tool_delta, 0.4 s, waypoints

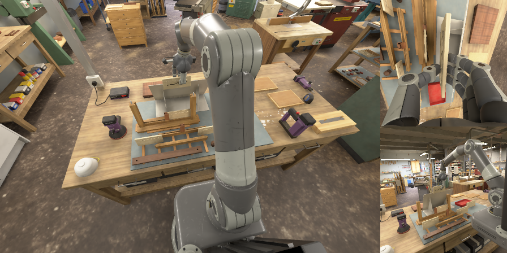R -56 503 718, -15 97 21, -21 -24 95, 8, tips 0 -18 175, 30 14 177, 0 14 178, -30 14 177. Base. Head -11 53. Camera 847, 0 80 60, 100 0 0

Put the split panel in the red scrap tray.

R356533479489501497492t500517493i500491497m500491496r500491497 B500500500
